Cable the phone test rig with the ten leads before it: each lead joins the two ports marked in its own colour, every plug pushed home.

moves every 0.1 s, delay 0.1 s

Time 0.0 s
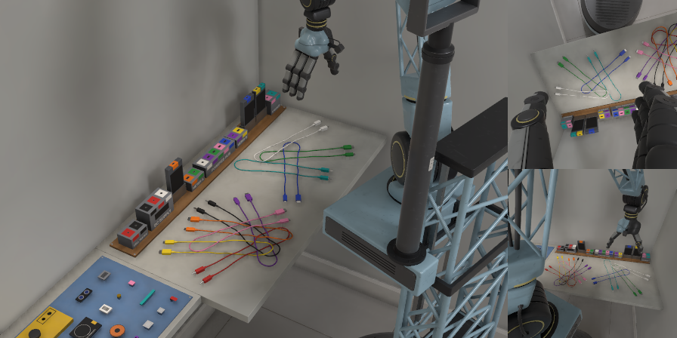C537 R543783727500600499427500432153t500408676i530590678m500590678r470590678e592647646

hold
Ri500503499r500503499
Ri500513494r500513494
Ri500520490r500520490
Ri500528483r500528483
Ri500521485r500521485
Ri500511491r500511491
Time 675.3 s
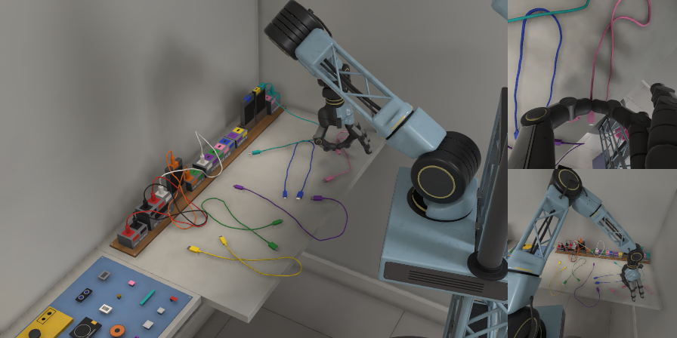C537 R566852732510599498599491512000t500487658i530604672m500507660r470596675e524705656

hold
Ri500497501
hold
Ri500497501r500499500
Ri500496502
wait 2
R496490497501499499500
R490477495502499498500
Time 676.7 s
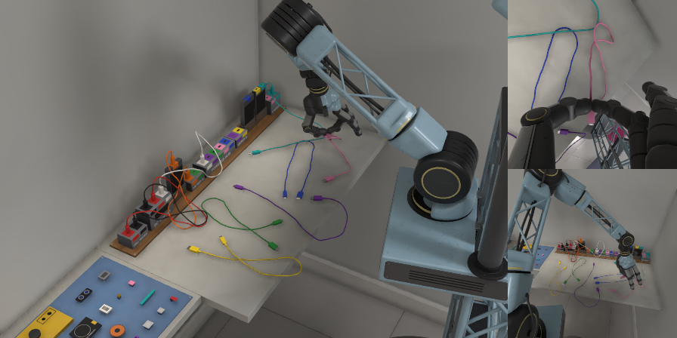C537 R553831732525595517595472516000t500487658i530595676m500507660r470594676e520690630

R467468506525487491500i500500499r500501500e485495440
R465470508527484495500t500518487i500501499m500471477r500502499e485499442
R466476509527482500500t500519487i500502499m500470476r500502499
R469479511526482504500
R474483511523482507500t500520486m500469475
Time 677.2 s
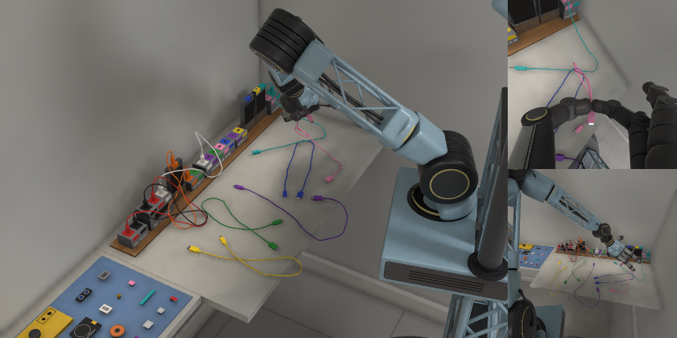C537 R536816737522576562587456523000t500488658i530596675m500507661r470596675e515688605

R478487511520483510500
R480490512518483511500t500521485m500467473
R480491513516483513500e520485535
R480492513514483515500i500498501m500467472r500499501e519491543
R482494515513483516500
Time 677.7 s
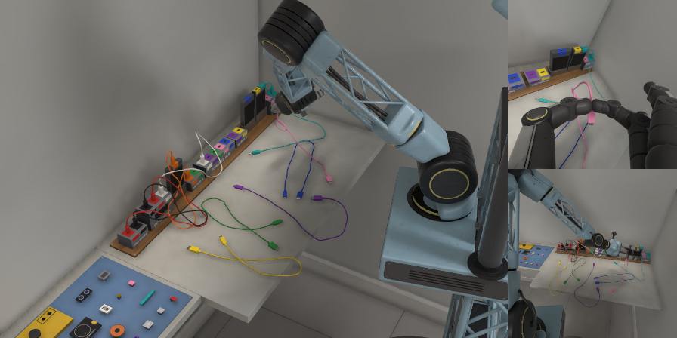C537 R523809743487553584586463536000t500488658i530597675m500507661r470596675e523681616

R482496516511482517500
R482498517510482518500
R483499519509481519500
R483501522508480520500e504534561
R482502526507479521500
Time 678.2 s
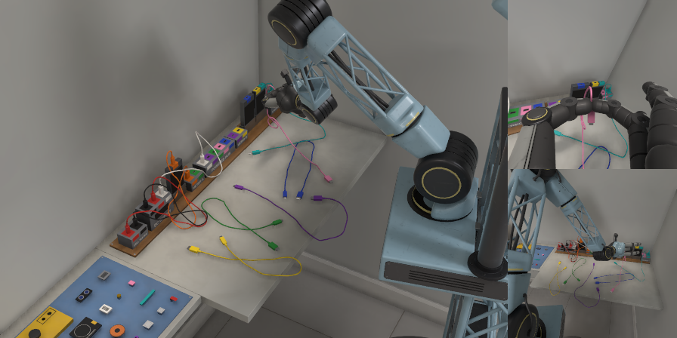C537 R513807752449528581580480557000t500488658i530595676m500507661r470596676e527690643

R482506531506479521500
R483508536506479522500
R485511541505480521500e514561566
R487514547503482518500e517563560
R489515551502485514500e520559552
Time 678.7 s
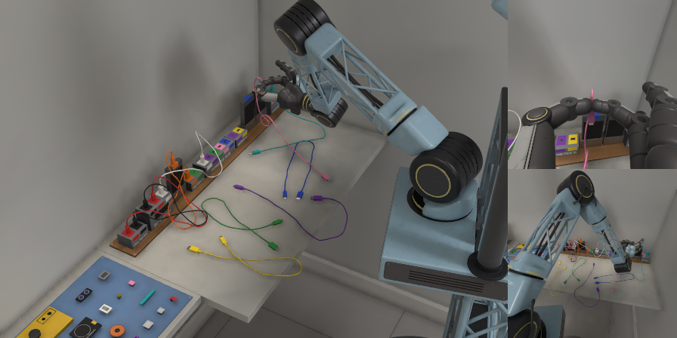C537 R502810769419497559559500581000t500488658i530595676m500507661r470595676e532717675

R493516554502490510500e522551543
R497515552501495506500e520542533
R500511539e514529521
R502506525500500500500
R502503511
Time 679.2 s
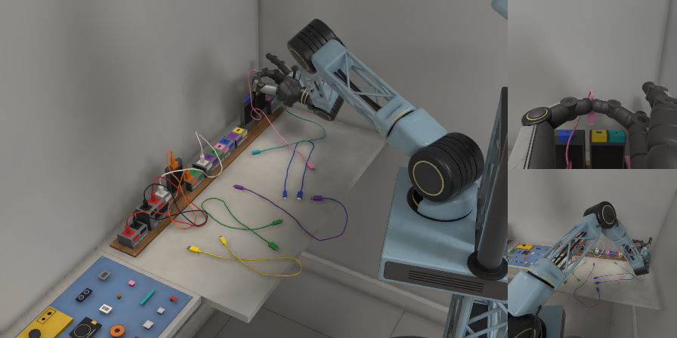C537 R499817792413486547547506588000t500488658i530595676m500507661r470595676e541736690

hold
Rt500519487i500497501m500470477r500497501
R500500500t500516490i500494502m500475482r500494502
Rt500512492i500493503m500479486r500494502
Rt500511493i500497501m500482488r500497501
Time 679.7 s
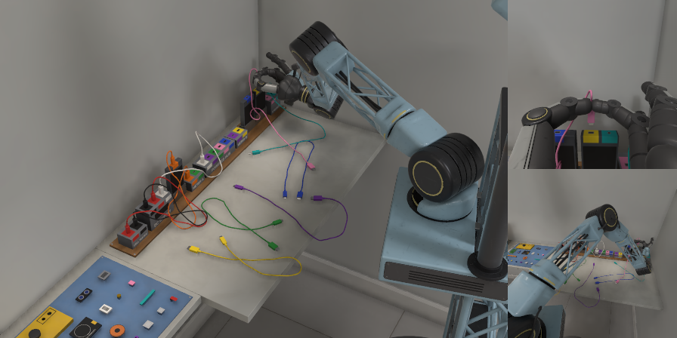C537 R499817794413486548548505588000t500488659i530591678m500507661r470592678e541736690

Ri500502499r500501500
Ri500504498m500482489r500503499
hold
Ri500503499m500482488r500503499
hold
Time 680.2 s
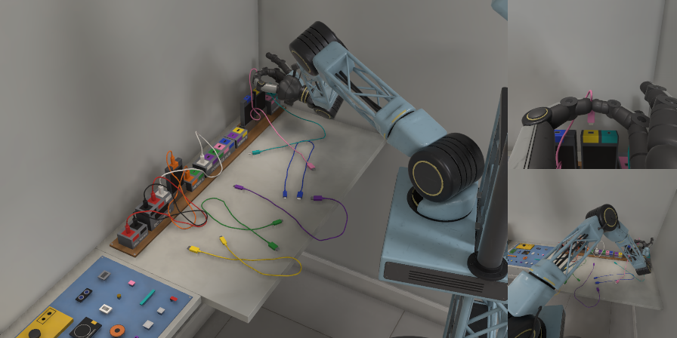C537 R499817794413486548548505588000t500488659i530593677m500507661r470594677e541736690

R501502500499499499500
R502504499499499497500
R503505499499499496500
R503504498499499497500
R501504499499499498500
R498504501
